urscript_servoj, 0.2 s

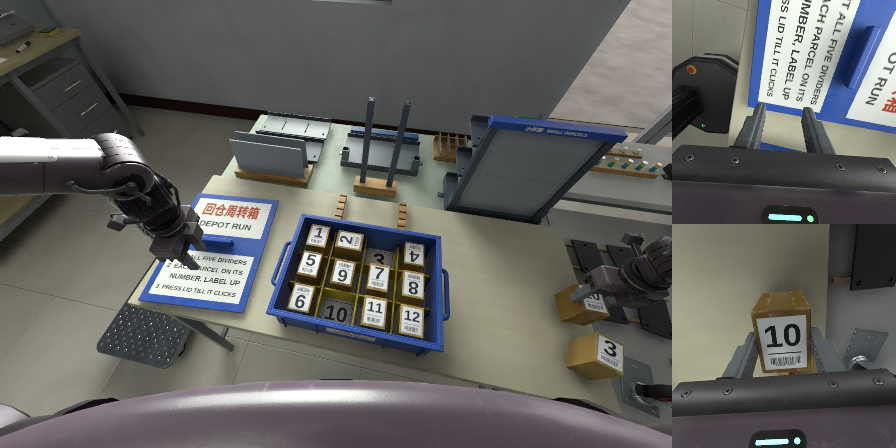R joints 90 85 -120 74 -61 8 -86, 356 -613 881, 0 0 -100, -22 -98 0, 55. L joints -53 128 27 110 -53 10 49, 433 322 963, 0 0 -100, 100 0 0, 40. Torso joints 811. Base. Head 0 54. Camera 129 -3 1512, 58 0 -81, 0 -100 0
servoj([1.5634, 1.4824, -2.0906, 1.2881, -1.0569, 0.1364, -1.5062]) # right
rq_move(128) # right
servoj([-0.9235, 2.2349, 0.4688, 1.9284, -0.9194, 0.1743, 0.8599]) # left
rq_move(163) # left
set_torso([0.811])
set_base([0.000, 0.000, 0.0000])
set_head([-0.0011, 0.9427])

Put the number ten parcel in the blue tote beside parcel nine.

servoj([1.6120, 1.5521, -2.0261, 1.4824, -1.1570, 0.0337, -1.4122]) # right
rq_move(139) # right
servoj([-0.9236, 2.2342, 0.4681, 1.9273, -0.9188, 0.1748, 0.8584]) # left
set_base([0.000, 0.000, -0.0003])
